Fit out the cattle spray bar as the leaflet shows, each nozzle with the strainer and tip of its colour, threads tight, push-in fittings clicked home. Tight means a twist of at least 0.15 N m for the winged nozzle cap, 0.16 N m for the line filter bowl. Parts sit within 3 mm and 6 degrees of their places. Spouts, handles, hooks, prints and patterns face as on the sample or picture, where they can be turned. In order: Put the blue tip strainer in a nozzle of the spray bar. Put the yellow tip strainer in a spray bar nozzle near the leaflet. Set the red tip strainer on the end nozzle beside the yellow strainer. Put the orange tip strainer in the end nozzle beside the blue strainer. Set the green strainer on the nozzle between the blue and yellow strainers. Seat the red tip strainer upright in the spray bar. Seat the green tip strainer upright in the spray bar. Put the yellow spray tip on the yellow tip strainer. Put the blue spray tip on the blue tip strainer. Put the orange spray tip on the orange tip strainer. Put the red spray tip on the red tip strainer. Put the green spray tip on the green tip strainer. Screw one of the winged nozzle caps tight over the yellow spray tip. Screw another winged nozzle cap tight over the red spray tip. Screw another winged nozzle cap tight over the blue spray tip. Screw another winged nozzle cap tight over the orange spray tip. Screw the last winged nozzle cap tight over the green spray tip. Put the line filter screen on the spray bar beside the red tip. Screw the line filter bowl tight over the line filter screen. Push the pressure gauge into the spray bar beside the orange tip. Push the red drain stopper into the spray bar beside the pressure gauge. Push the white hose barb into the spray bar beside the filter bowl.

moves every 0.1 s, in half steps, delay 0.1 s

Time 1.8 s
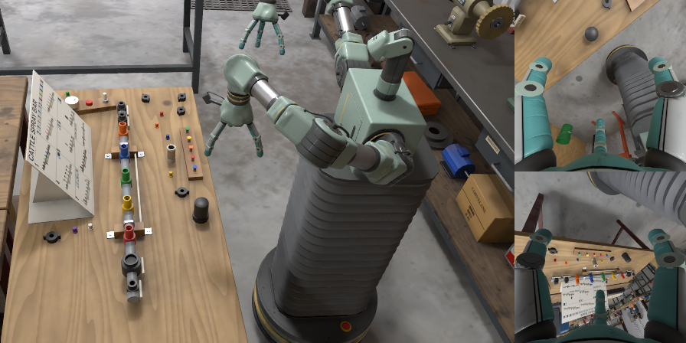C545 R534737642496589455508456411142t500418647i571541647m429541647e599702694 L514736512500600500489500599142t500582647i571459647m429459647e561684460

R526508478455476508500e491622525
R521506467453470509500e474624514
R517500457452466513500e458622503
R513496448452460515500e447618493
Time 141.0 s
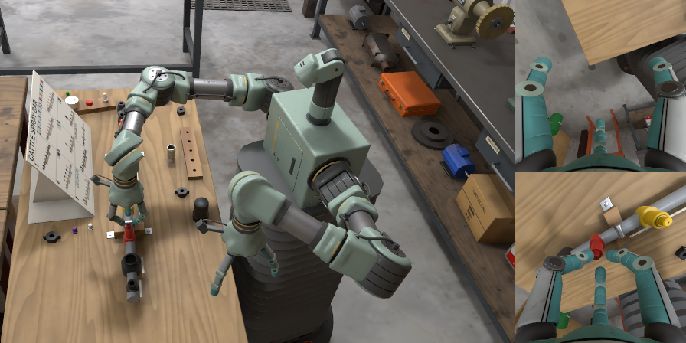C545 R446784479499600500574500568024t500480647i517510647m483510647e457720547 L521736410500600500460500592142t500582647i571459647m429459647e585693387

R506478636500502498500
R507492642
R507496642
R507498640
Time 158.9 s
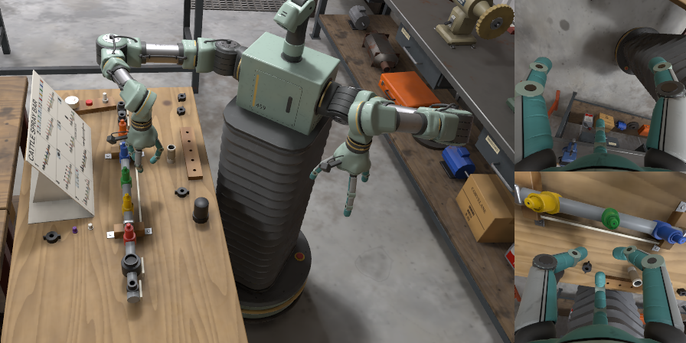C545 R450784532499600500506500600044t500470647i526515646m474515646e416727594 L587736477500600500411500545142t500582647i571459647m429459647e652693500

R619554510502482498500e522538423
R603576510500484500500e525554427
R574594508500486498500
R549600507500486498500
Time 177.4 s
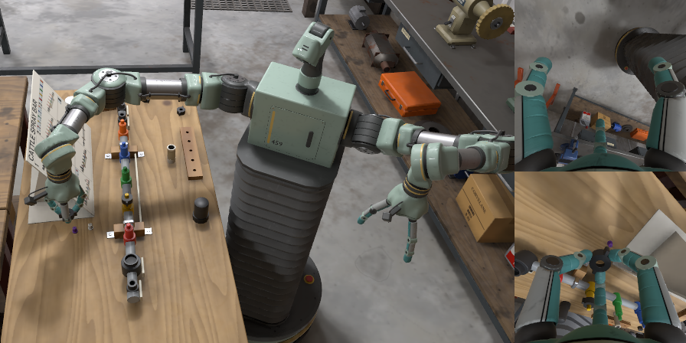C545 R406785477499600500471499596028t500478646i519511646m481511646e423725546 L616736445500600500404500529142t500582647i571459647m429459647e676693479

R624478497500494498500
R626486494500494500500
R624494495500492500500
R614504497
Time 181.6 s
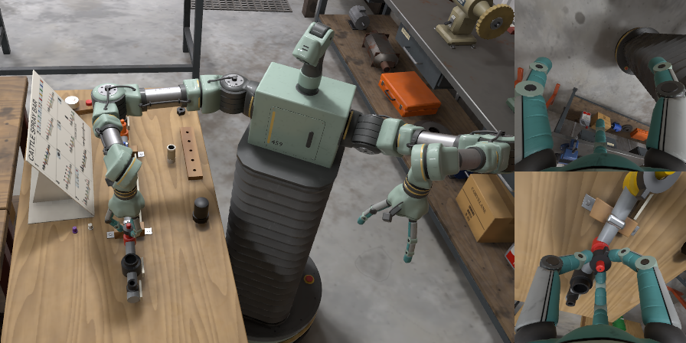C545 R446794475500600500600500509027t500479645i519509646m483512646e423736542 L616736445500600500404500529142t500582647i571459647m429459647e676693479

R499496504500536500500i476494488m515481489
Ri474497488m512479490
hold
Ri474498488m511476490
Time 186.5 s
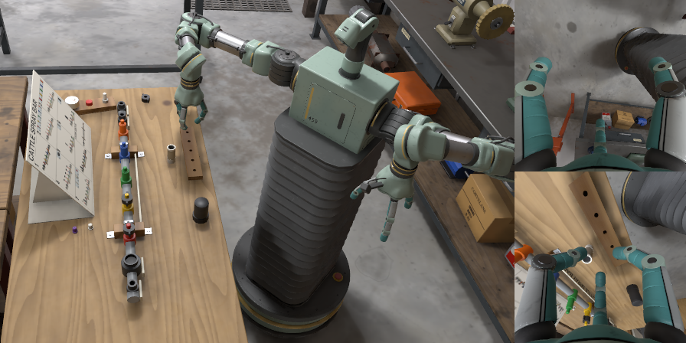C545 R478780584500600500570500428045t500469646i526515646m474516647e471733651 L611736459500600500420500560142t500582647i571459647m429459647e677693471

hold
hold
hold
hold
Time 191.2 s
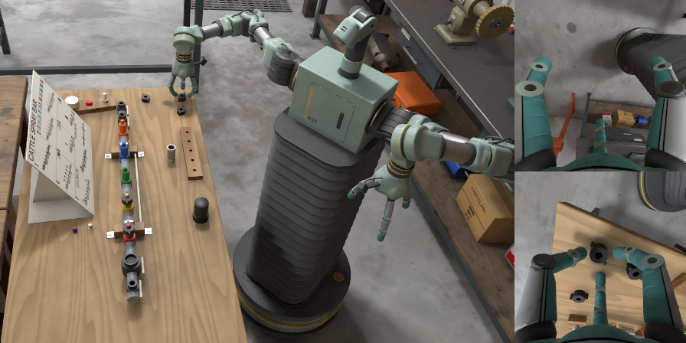C545 R464810662500600500508500400045t500469646i526515646m474516647e526745696 L610736459500600500420500561142t500582647i571459647m429459647e677693471

R500530502i498499500m502498500
R502520502t500502500i496498500m504498499
Rt500506498i492496497m508495497
R502500502t500501500i499500500m502499500
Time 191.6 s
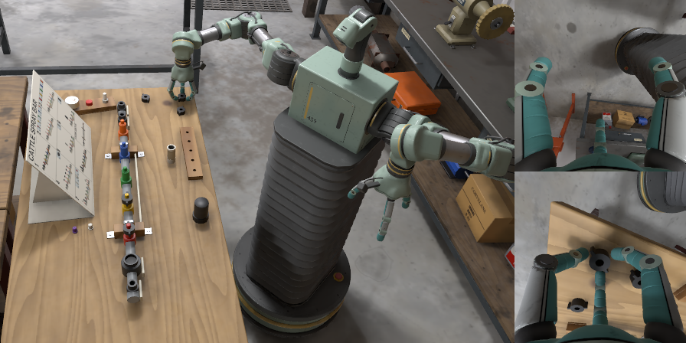C545 R464815662501600500507500400037t500472646i523513646m477513646e525747695 L609736459500600500420500561142t500582647i571459647m429459647e677693471

Rt500502501i499499501m501499501
Rt500499501i500500501m500500501
Rt500505499i493496498m506496498
Rt500510496i487493494m513493494
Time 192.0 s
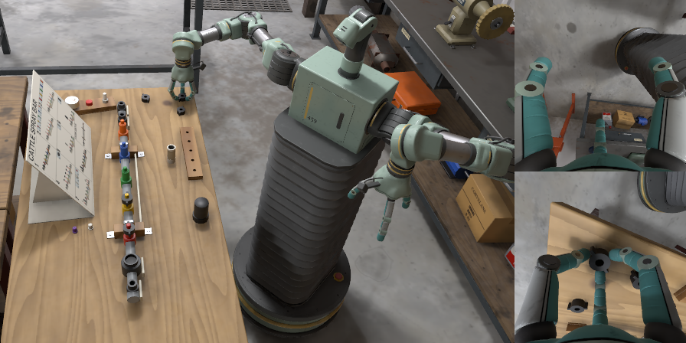C545 R464815662501600500507500400032t500474646i521512646m480511646e525747695 L610736459500600500420500561142t500582647i571459647m429459647e677693471

Rt500499500i501501500m499501500
Rt500503499i497499499m503498499
Rt500507498i492495497m508495497
Rt500511496i488493494m513493494
R502496500i488493495
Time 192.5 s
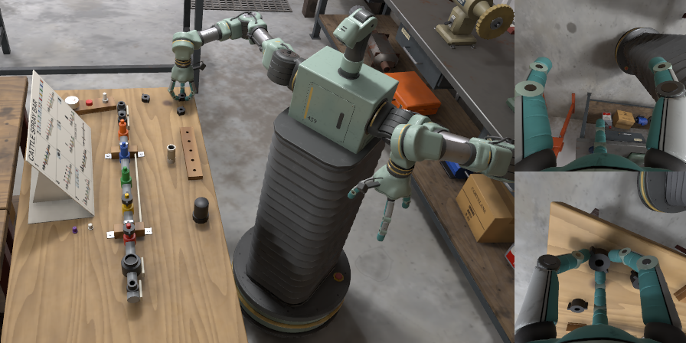C545 R464815662501600500508500400029t500476646i519511645m481511646e525747695 L610736459500600500420500561142t500582647i571459647m429459647e677693471

R502482500500496500500i489493495
R502466500500488500500m511493495
R501444494500476500500
R497428486500464500500e488458501
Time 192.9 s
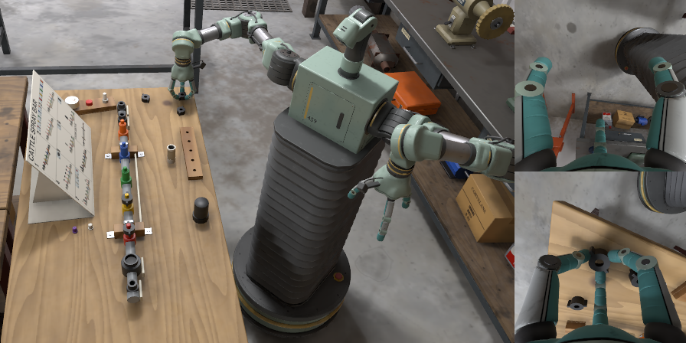C545 R464813662501600500510500401028t500476646i518511645m482511645e525746696 L609736459500600500420500561142t500582647i571459647m429459647e677693471

R492422473500456500500e481456498
R488422464500452500500e470458492
R485430452500452500500
R481438443500452500500
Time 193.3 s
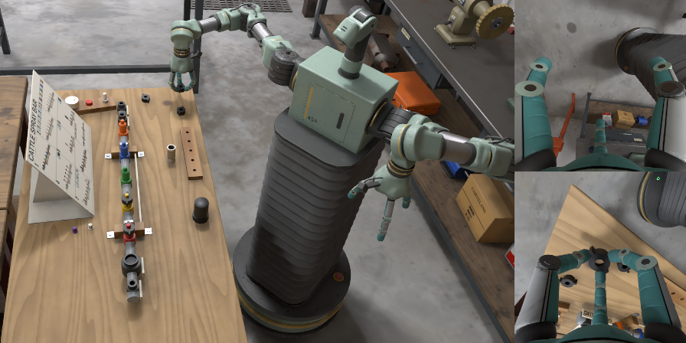C545 R463800658500600500534500406028t500476646i518510645m482511645e522738695 L610736459500600500420500561142t500582647i571459647m429459647e677693471

R479446435500454500500
R476454431500452500500
R476460428500452500500
R475464426498452500500
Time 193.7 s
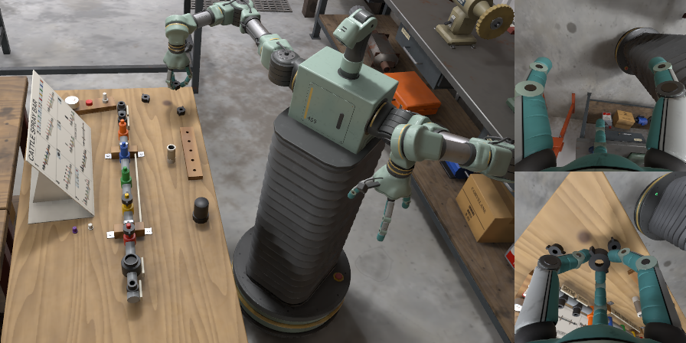C545 R459791647500600501559500419028t500476646i518510645m482511645e513732691 L609736459500600500420500561142t500582647i571459647m429459647e677693471

R475470424498454500500m510492495e434492460
R473474424498454500500e435498459
R472478422500452500500e429500450
R472478422500452500500
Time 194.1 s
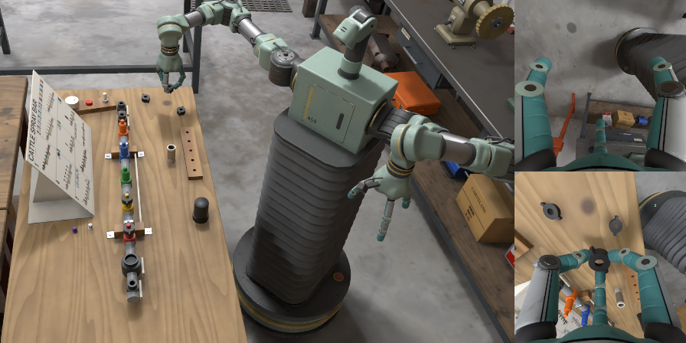C545 R454785634500600500580500440028t500476646i518510645m482510645e502730685 L610736459500600500420500561142t500582647i571459647m429459647e677693471

R472482420500452500500
R474484420498454500500
R474486420498454502500
R474488420498454502500
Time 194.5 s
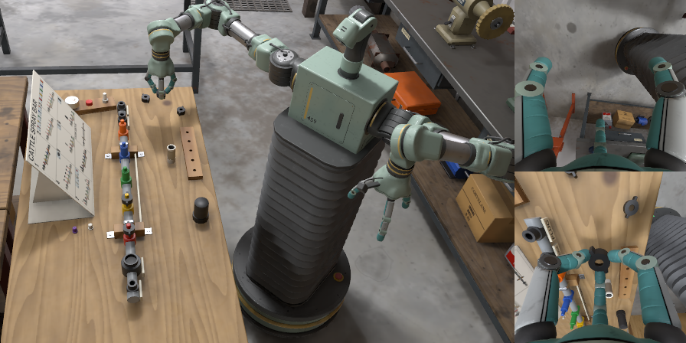C545 R448782620501600500594499466028t500476646i518510645m482510645e490729676 L609736459500600500420500561142t500582647i571459647m429459647e677693471

R472490420500452502500
R471492418500452500500
R471492418500452500500
R471494418500452500500
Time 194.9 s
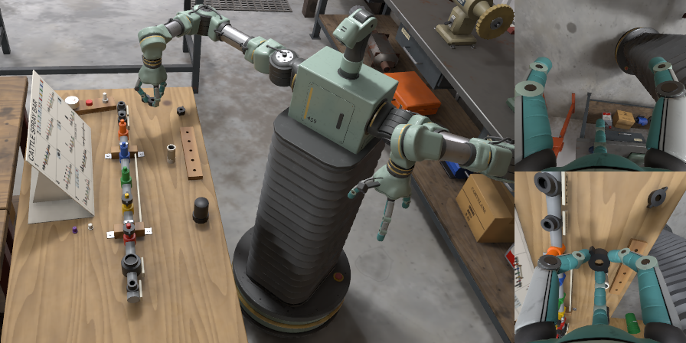C545 R443781605500600500600500494028t500476646i518510645m482510645e480731664 L610736459500600500420500561142t500582647i571459647m429459647e677693471

R474494420500452500500
R474496420500452502500
R474494420498454502500
R472496420498454502500
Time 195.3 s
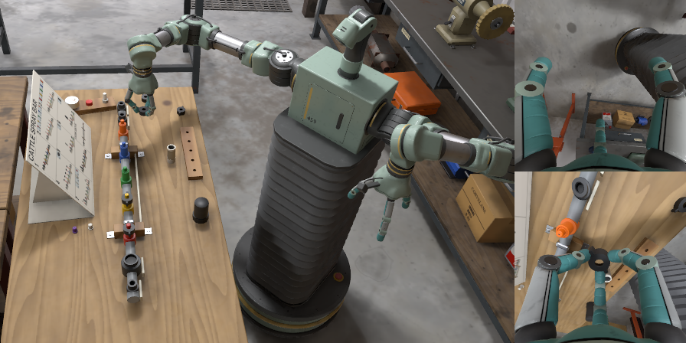C545 R438781591500600501597499524028t500476646i518510645m482510645e472735651 L609736459500600500420500561142t500582647i571459647m429459647e677693471

R472496420500454500500
R472496420500452500500e469496415
R472498420500452500500
R474498420498452502500
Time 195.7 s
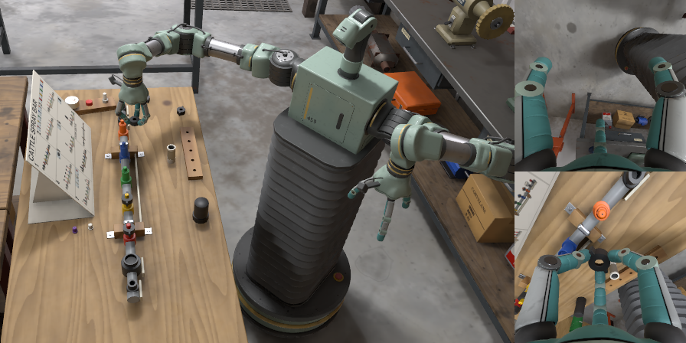C545 R433780576500600500586500550028t500476646i518510645m482510645e466736637 L610736459500600500420500561142t500582647i571459647m429459647e677693471

R474502422498454502500
R476508430500456502500
R485518452500466500500
R493524477500478500500
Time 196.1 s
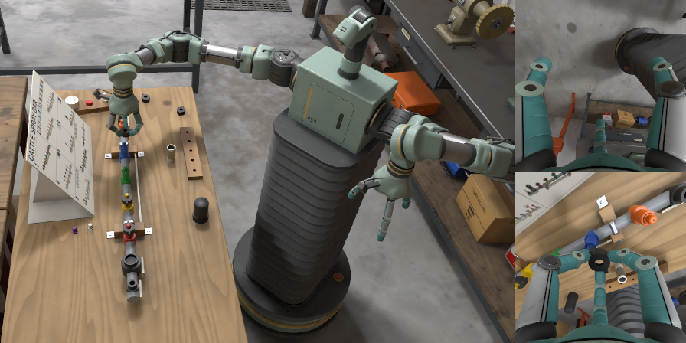C545 R428781562500600500569500573028t500476646i518510645m482510645e463735622 L610736459500600500420500561142t500582647i571459647m429459647e677693471

R501518496498490500500
R500508502498496502500
hold
R502498502
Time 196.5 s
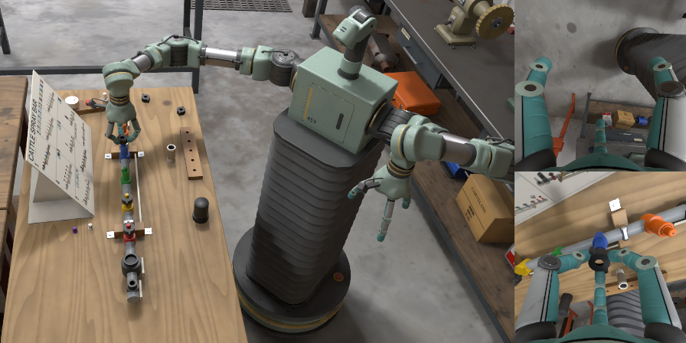C545 R426785559500600500561500579028t500476646i518510645m482510645e462736619 L610736459500600500420500561142t500582647i571459647m429459647e677693471

R502496502500500500500
hold
hold
R506500501t500512495i488491493m513491493
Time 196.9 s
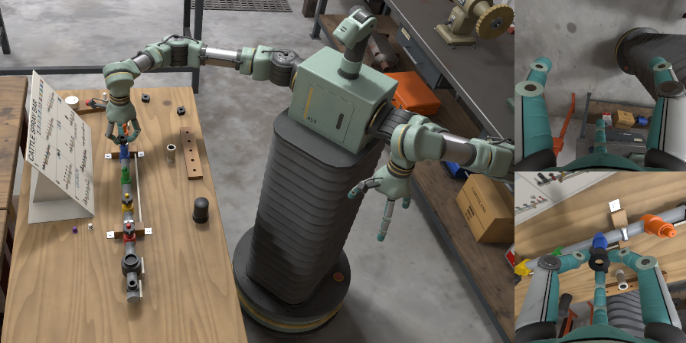C545 R426785559500600500561500579028t500476646i518510645m482510645e462736619 L610736459500600500420500561142t500582647i571459647m429459647e677693471

R509502502t500515493i483488490m518489490
R509512502t500516493m518488490
R507520503
R504528501
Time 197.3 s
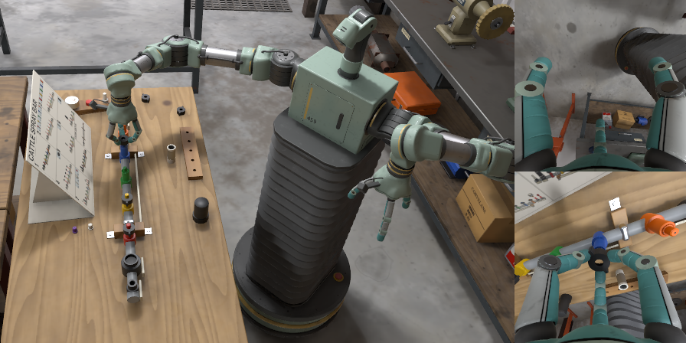C545 R427786559500600500561500579027t500476646i518510645m483510645e462737620 L610736459500600500420500561142t500582647i571459647m429459647e677693471

R502530502
R502528502
R502524502
R502516502
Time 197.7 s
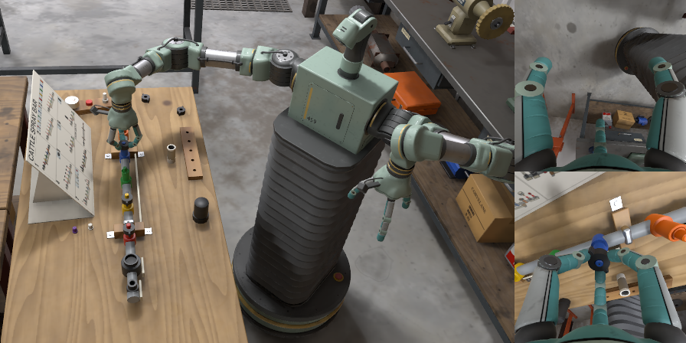C545 R427792559500600500561500579027t500476646i518509645m483510645e463739620 L610736459500600500420500561142t500582647i571459647m429459647e677693471

hold
hold
hold
hold
R502500502502546500500i482490491m516488490
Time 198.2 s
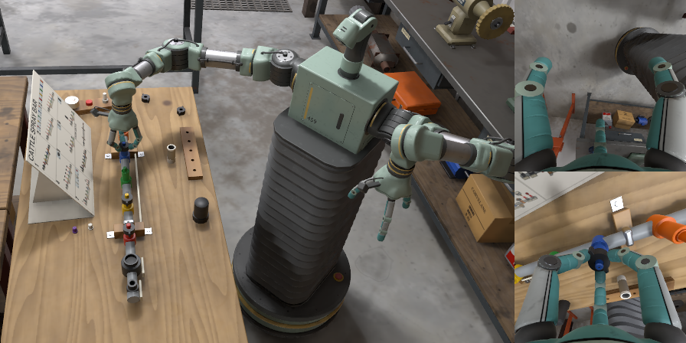C545 R427793559499600500561501579027t500476646i519509645m483510645e463740621 L610736459500600500420500561142t500582647i571459647m429459647e677693471

R502500502502592500500
R502500502500626500500
R502500502500634500500
R502500502500636500500
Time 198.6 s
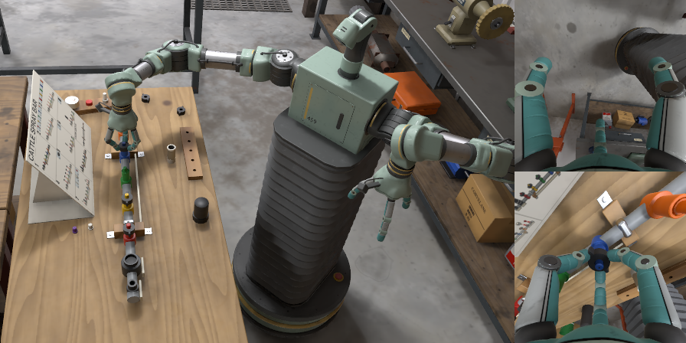C545 R427793559500600500588500548027t500476646i519509645m483510645e463741620 L610736459500600500420500561142t500582647i571459647m429459647e677693471

R503500503500636498500
R503500503500636498500
R503498503500636500500
R503498503500636500500i483490491m517487490
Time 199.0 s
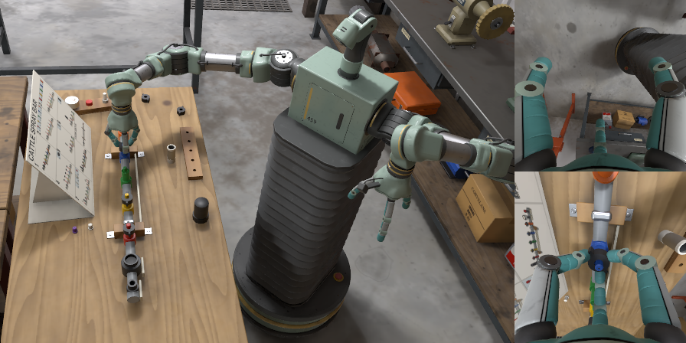C545 R427793559500600500595500468027t500476646i517509645m482510645e463745620 L610736459500600500420500561142t500582647i571459647m429459647e677693471

R503498503500630500500e501506494
R503496505500602498500
R505496505500570498500
R510496506500538498500i478493489m514486490
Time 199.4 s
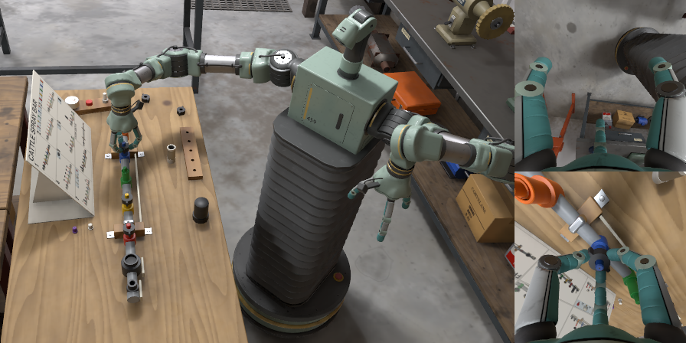C545 R426794558499600500547500412027t500477646i521508646m484510645e463746619 L609736459500600500420500561142t500582647i571459647m429459647e678693471

Ri475495488m511485491
R507494503500490500500
R507494503500488500500i473497488m509484492
hold
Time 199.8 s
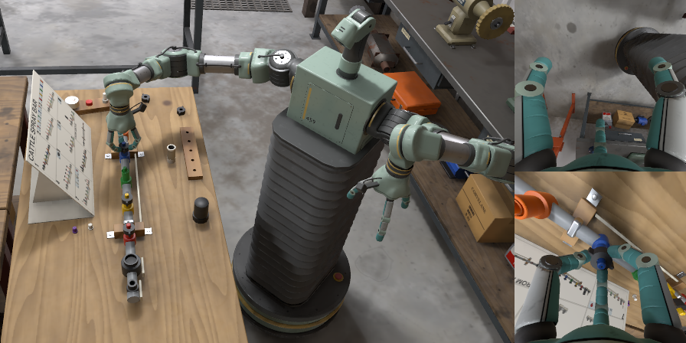C545 R426794558500600499535499406027t500478645i524507646m487511644e463746619 L609736459500600500420500561142t500582647i571459647m429459647e678693471

hold
hold
R507494503t500507497i487496495m506493496
R507492503t500499500i499500500m500500501
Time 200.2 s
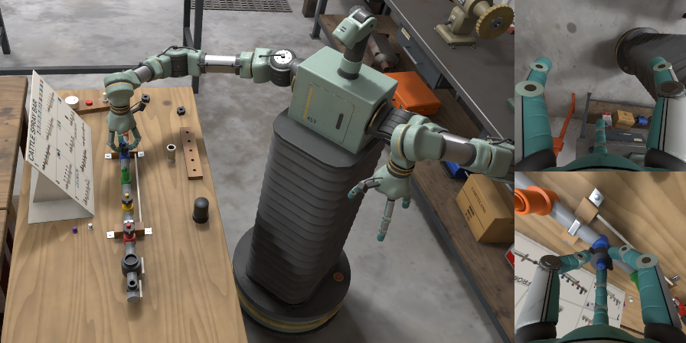C545 R426794559499600499539500408026t500478645i523508646m486511645e463746619 L609736459500600500420500561142t500582647i571459647m429459647e678693471

Rt500498500i501501500m499501500
Rt500497500i502502500m497501500
Rt500497500i502502500m497501499
hold
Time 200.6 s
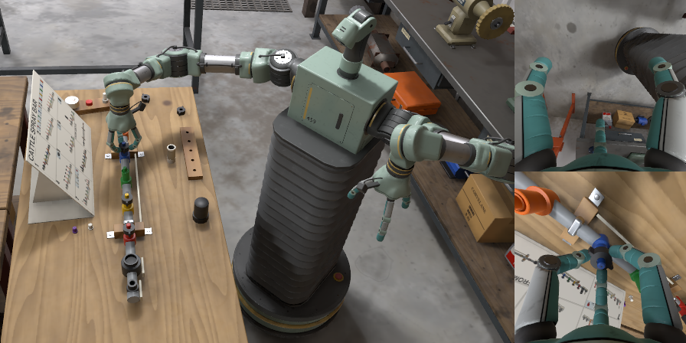C545 R426793558499600499539499408031t500476645i526509646m484512645e463746619 L609736459500600500420500561142t500582647i571459647m429459647e678693471

Rt500497500
R507490505t500494501i501502500m496502501
R507478505t500492501i500503500m493502501
R508462506t500491501i500504500m493502501
R506444519500498500500t500493501e498464509
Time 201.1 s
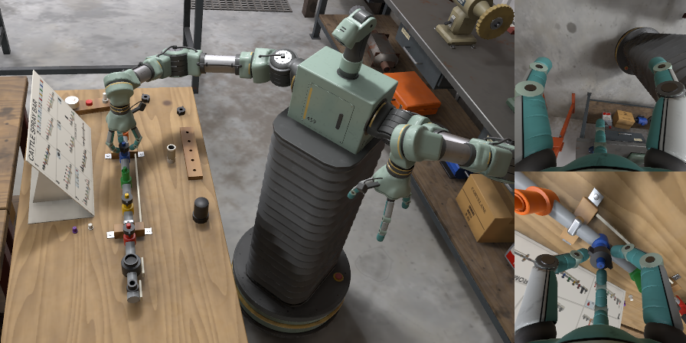C545 R426793558499600499538499408039t500472646i527511646m480514645e463746619 L609736459500600500420500561142t500582647i571459647m429459647e678693471

R504436538t500499501i500502500m497501501e499460525
R504452571500494500500t500503500e507464558
R507476603500492500500i500501500e515480585
R508492625500492500500m499500500
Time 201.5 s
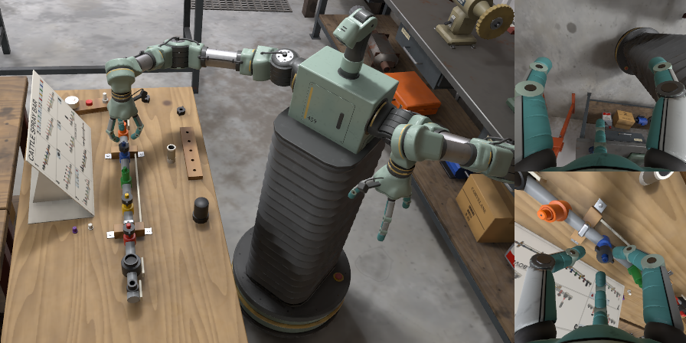C545 R427783564499600499539499408046t500467647i526514647m475515646e463740624 L610736459500600500420500561142t500582647i571459647m429459647e677693471

R509496631500492500500
R509496631500492500500
R508498629502492500500
R508502629502492500500
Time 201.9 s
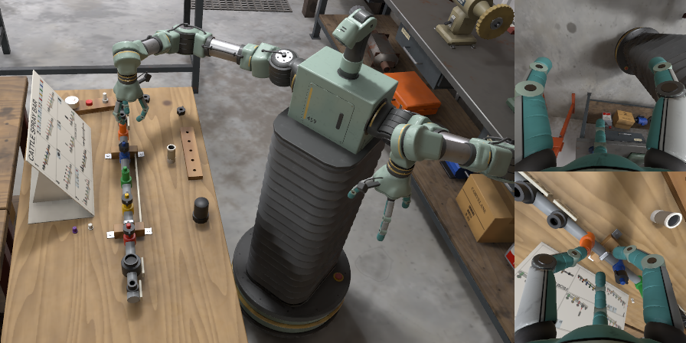C545 R428783587499600499544499410045t500469646i526515647m474515647e468737644 L610736460500600500420500561142t500582647i571459647m429459647e677693471

R508504629500492500500
R508506629500492500500
R508508629500492500500
R510512629502492500500
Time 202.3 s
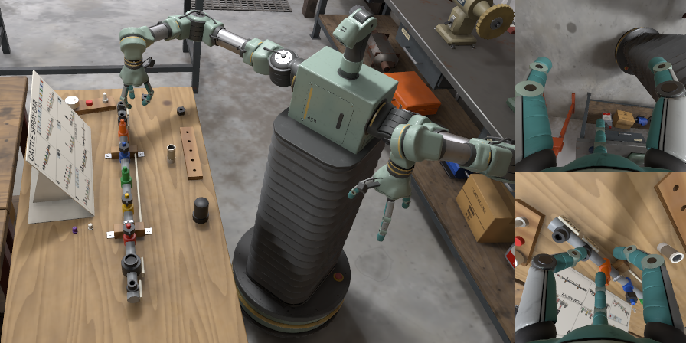C545 R428784609499600499548500412045t500469646i526515647m474515647e478732661 L609736459500600500420500561142t500582647i571459647m429459647e677693471

R508518629502492500500
R510526627500494500500
R509536623500494500500
R508550617500492500500
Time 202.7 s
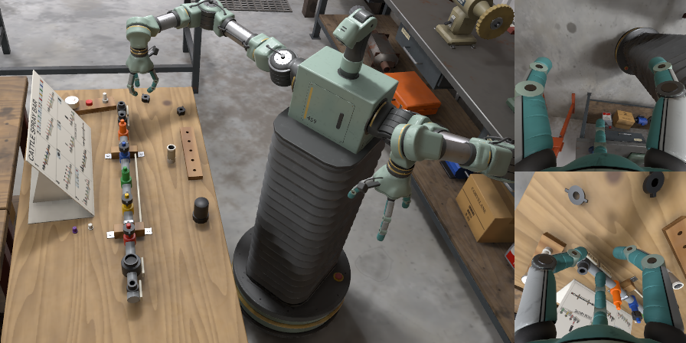C545 R429787632500600500553500415045t500469646i526515647m474515647e487727672 L610736459500600500420500561142t500582647i571459647m429459647e677693471

R507562605502492500500
R506576581502492500500
R506580554500494500500
R504568528500496500500
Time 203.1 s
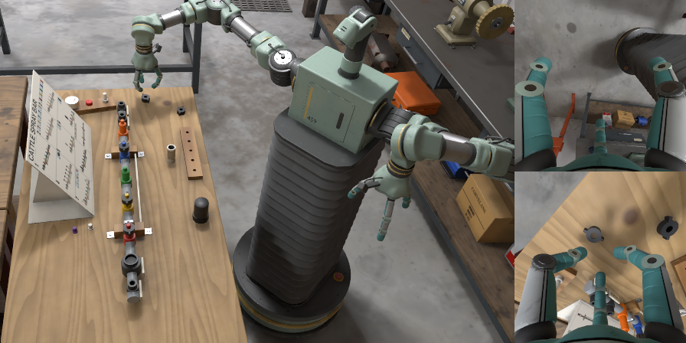C545 R430798651500600500556500417045t500469646i526515647m474515647e494725678 L610736459500600500420500561142t500582647i571459647m429459647e677693471

R503546512
R503522503
hold
hold
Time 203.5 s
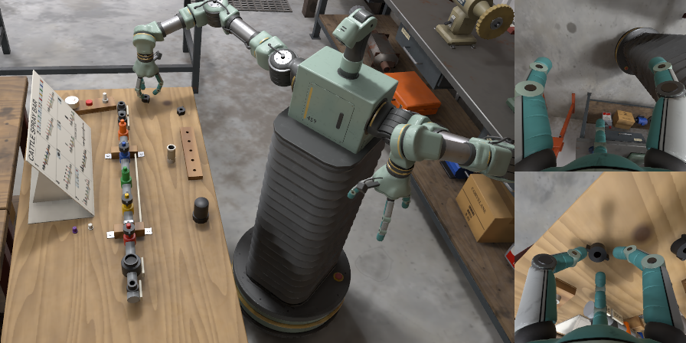C545 R430808655500600500558500418045t500469646i526515647m474515647e493727678 L609736459500600500420500561142t500582647i571459647m429459647e677693471

hold
R502496500500462500500
R502498500500428500500e498504498
R502502500500428500500
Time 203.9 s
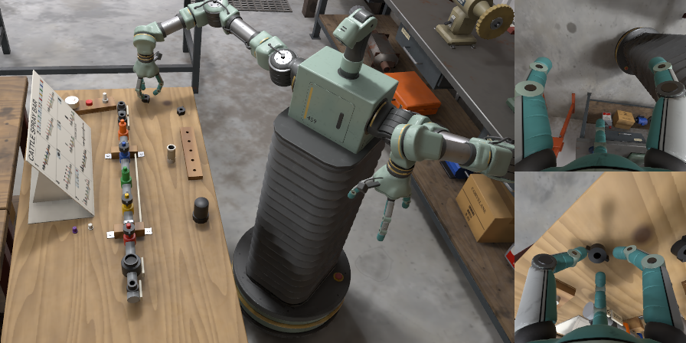C545 R430809655500600500562500421045t500469646i526515647m474515647e493727678 L610736459500600500420500561142t500582647i571459647m429459647e677693471

R500506500500452500500
R498512502500472502500
R497518503498478502500t500503500i498499500m502498500
R498524502498484500500t500503499i495498499m504497499
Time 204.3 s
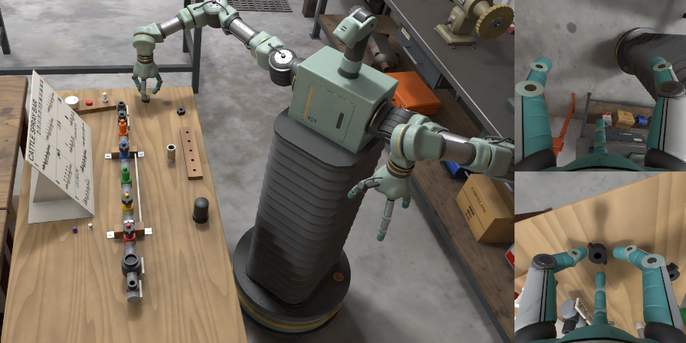C545 R430810655500600500585500448045t500469646i526515647m474515647e492727677 L609736459500600500420500561142t500582647i571459647m429459647e677693471

R500526502t500502500i498499500m502499500
R502518500500498500500t500503500i495498499m504498499
R502508502t500500501i501500501m500500501
hold
